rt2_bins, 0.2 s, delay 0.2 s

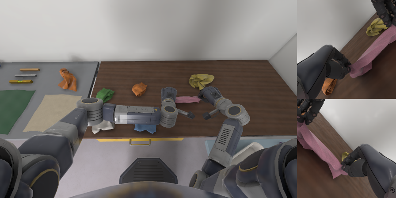R 487 -303 887, 42 0 -91, 87 30 40, 0, tips 17 43 124, 22 53 127, 6 49 126, -13 47 122, -27 49 110. L 485 -120 887, 42 0 -91, -88 24 -40, 0, tips 14 -42 123, 21 -53 126, 6 -50 125, -13 -47 122, -28 -49 109. Base. Head 0 57. Camera 103 -1 1470, 54 0 -84, 0 -100 0

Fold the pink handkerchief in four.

0 123 128 126 128 128 128 255 128 128 128 128 128 128 128 128 128 128 128 128 128 128 128 123 128 126 128 128 128 255 128 128 128 128 128 128 128 128 128 128 128 128 128 128 128 128 128 128 128 128
